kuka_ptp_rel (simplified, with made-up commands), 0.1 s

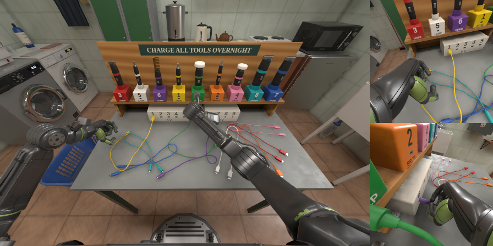R joints 51 2 -47 65 -11 -110 132, 616 -150 34, 45 -8 -89, -9 -100 4, 0, tips 18 39 105, 19 56 107, 6 43 68, -10 42 59, -22 40 55. L joints 2 52 9 121 59 -71 40, 448 312 111, 11 -45 -89, -98 -18 -3, 17, tips 18 -25 106, 17 -69 108, 6 -44 74, -10 -40 66, -21 -39 60. Torso joints 386. Base. Head 0 46. Camera 103 2 556, 69 0 -72, 0 -100 0

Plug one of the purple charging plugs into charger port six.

R: PTP_REL {A1 0.06, A2 0.10, A3 0.08, A4 0.85, A5 -0.02, A6 -0.78, A7 -0.29}
R: GRIP(12.4)
R: SET_thumb({thumb_x 0.5, thumb_y -2.4, thumb_z -0.3})
R: SET_index({index_x -0.5, index_y 1.2, index_z -0.6})
L: PTP_REL {A1 0.64, A2 -0.26, A3 -1.66, A4 0.30, A5 1.76, A6 0.60, A7 -2.82}
L: GRIP(17.5)
